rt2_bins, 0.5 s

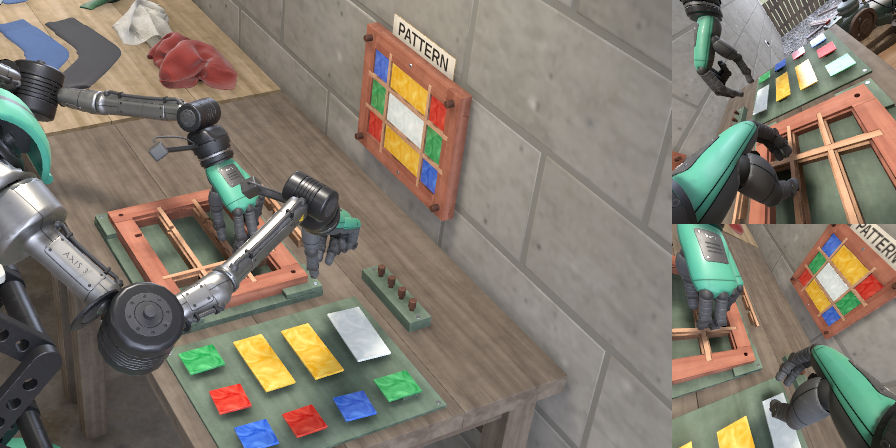R 536 -237 118, 0 1 -100, 76 65 1, 26, tips 15 26 124, 24 67 125, 7 67 125, -10 41 66, -21 39 59. L 467 -49 58, 0 -2 -100, -28 96 -1, 33, tips 15 -23 125, 24 -71 126, 7 -70 126, -10 -41 62, -22 -39 56. Base. Camera -173 -1449 1159, 43 71 -57, 88 -48 7

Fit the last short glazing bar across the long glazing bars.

0 128 128 128 128 128 128 187 128 128 128 128 128 128 128 128 128 128 128 128 128 128 128 161 150 128 128 128 201 166 128 128 128 128 128 128 128 128 128 128 128 129 129 129 130 128 128 128
